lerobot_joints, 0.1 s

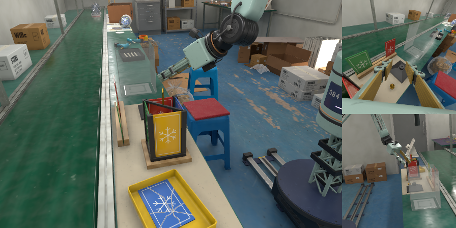R joints -7 46 118 -108 48 -20, 865 -140 225, 50 -65 -58, -79 -61 1, 51. Torso joints 160. Base. Camera 1063 739 551, -20 -85 -49, -97 24 -2
{"j1.pos": -6.8, "j2.pos": 45.6, "j3.pos": 118.0, "j4.pos": -108.5, "j5.pos": 48.0, "j6.pos": -19.8, "grip.pos": 29, "t1.pos": 159.9, "forward.pos": 0.0, "left.pos": 0.0, "turn_left.pos": 0.0}

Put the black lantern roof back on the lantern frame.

{"j1.pos": -1.2, "j2.pos": 47.2, "j3.pos": 121.7, "j4.pos": -126.8, "j5.pos": 47.3, "j6.pos": -11.3, "grip.pos": 30, "t1.pos": 159.8, "forward.pos": 0.0, "left.pos": 0.2, "turn_left.pos": 0.0}
